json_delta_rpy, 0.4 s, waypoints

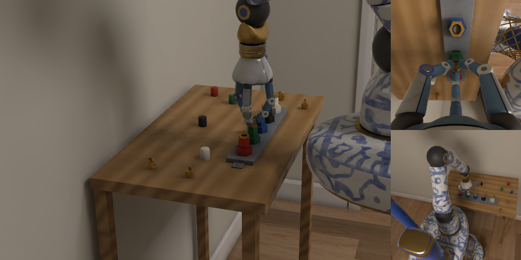R 377 -40 72, 0 0 -100, -87 48 0, 10, tips 0 -12 146, 12 6 147, -13 7 146. Base. Camera -12 1306 625, 34 -86 -38, -93 -35 -3

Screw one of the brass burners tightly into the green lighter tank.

{"arm": {"position": {"x": 0.2, "y": 0.0, "z": -1.2}, "rotation": {"roll": 0.0, "pitch": 0.0, "yaw": -4.0}, "grip": 0.00, "thumb": {"thumb_x": 0.0, "thumb_y": 17.1, "thumb_z": -9.2}, "index": {"index_x": -24.2, "index_y": -11.0, "index_z": -15.2}, "middle": {"middle_x": 23.1, "middle_y": -12.0, "middle_z": -15.1}}, "base": {"forward": 0.0, "left": 0.1, "turn_left": 0.0}}
